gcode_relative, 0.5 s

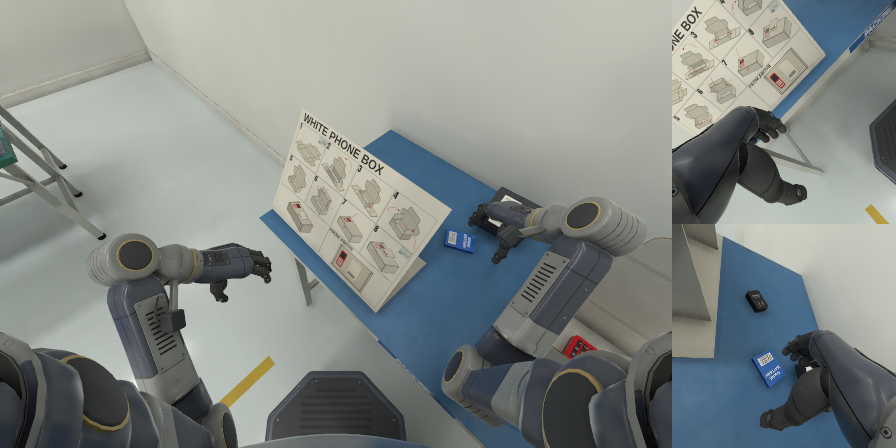R 426 -333 924, -1 0 -100, 98 18 -1, 84, tips 15 -3 124, 21 96 126, 4 96 125, -12 97 122, -27 94 108. L 327 191 894, 0 0 -100, -50 86 0, 78, tips 15 0 124, 21 -93 126, 4 -93 125, -13 -94 122, -27 -95 107. Base. Head 0 55. Camera 104 0 1445, 57 0 -82, 0 -100 0

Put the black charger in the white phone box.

T1 G91 G1 X95.7 Y43.4 Z-11.7 A0.0 B0.0 C28.0 S83.8
T2 G91 G1 X0.0 Y0.0 Z0.0 A0.0 B0.0 C0.0 S77.7
